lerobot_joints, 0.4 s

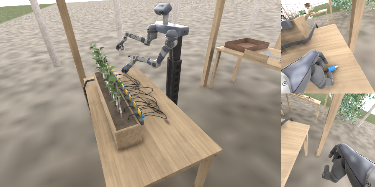R joints 97 63 -64 84 76 -73 1, 423 -544 220, 10 28 -96, 94 -35 0, 16, tips 17 25 106, 17 69 107, 7 44 74, -10 40 66, -21 39 60. L joints -55 37 -5 52 -31 -60 90, 465 -248 23, 9 -38 -92, -97 -24 0, 16, tips 17 -25 106, 17 -69 108, 6 -44 74, -10 -40 66, -22 -39 59. Torso joints 687. Base. Camera 932 1514 854, -30 -78 -55, -92 38 -5
{"right_j1.pos": 97.2, "right_j2.pos": 63.4, "right_j3.pos": -64.4, "right_j4.pos": 83.8, "right_j5.pos": 76.0, "right_j6.pos": -73.1, "right_j7.pos": 1.5, "right_grip.pos": 17, "right_thumb_x.pos": 17.1, "right_thumb_y.pos": 25.4, "right_thumb_z.pos": 106.1, "right_index_x.pos": 17.2, "right_index_y.pos": 68.7, "right_index_z.pos": 107.2, "right_middle_x.pos": 6.6, "right_middle_y.pos": 43.9, "right_middle_z.pos": 74.2, "right_ring_x.pos": -10.1, "right_ring_y.pos": 39.9, "right_ring_z.pos": 66.0, "right_little_x.pos": -21.5, "right_little_y.pos": 38.7, "right_little_z.pos": 59.7, "left_j1.pos": -54.8, "left_j2.pos": 37.0, "left_j3.pos": -5.2, "left_j4.pos": 51.7, "left_j5.pos": -30.6, "left_j6.pos": -60.4, "left_j7.pos": 89.8, "left_grip.pos": 17, "left_thumb_x.pos": 17.3, "left_thumb_y.pos": -25.3, "left_thumb_z.pos": 106.4, "left_index_x.pos": 17.4, "left_index_y.pos": -68.7, "left_index_z.pos": 107.8, "left_middle_x.pos": 6.0, "left_middle_y.pos": -43.8, "left_middle_z.pos": 74.0, "left_ring_x.pos": -9.6, "left_ring_y.pos": -40.0, "left_ring_z.pos": 66.1, "left_little_x.pos": -21.5, "left_little_y.pos": -38.7, "left_little_z.pos": 59.5, "t1.pos": 686.8, "forward.pos": 0.0, "left.pos": 0.0, "turn_left.pos": 0.0}

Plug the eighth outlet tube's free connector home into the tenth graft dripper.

{"right_j1.pos": 97.2, "right_j2.pos": 63.4, "right_j3.pos": -64.4, "right_j4.pos": 83.9, "right_j5.pos": 76.0, "right_j6.pos": -73.1, "right_j7.pos": 1.5, "right_grip.pos": 17, "right_thumb_x.pos": 17.0, "right_thumb_y.pos": 25.2, "right_thumb_z.pos": 106.0, "right_index_x.pos": 17.0, "right_index_y.pos": 69.4, "right_index_z.pos": 107.8, "right_middle_x.pos": 6.6, "right_middle_y.pos": 44.0, "right_middle_z.pos": 74.2, "right_ring_x.pos": -10.2, "right_ring_y.pos": 39.8, "right_ring_z.pos": 66.0, "right_little_x.pos": -21.2, "right_little_y.pos": 38.7, "right_little_z.pos": 59.6, "left_j1.pos": -54.9, "left_j2.pos": 39.3, "left_j3.pos": -5.6, "left_j4.pos": 42.6, "left_j5.pos": -32.2, "left_j6.pos": -54.8, "left_j7.pos": 94.2, "left_grip.pos": 17, "left_thumb_x.pos": 17.2, "left_thumb_y.pos": -25.4, "left_thumb_z.pos": 106.6, "left_index_x.pos": 17.3, "left_index_y.pos": -68.9, "left_index_z.pos": 107.9, "left_middle_x.pos": 6.0, "left_middle_y.pos": -43.8, "left_middle_z.pos": 74.1, "left_ring_x.pos": -9.7, "left_ring_y.pos": -40.4, "left_ring_z.pos": 65.8, "left_little_x.pos": -21.4, "left_little_y.pos": -38.5, "left_little_z.pos": 59.1, "t1.pos": 686.8, "forward.pos": 0.0, "left.pos": -0.1, "turn_left.pos": 0.0}
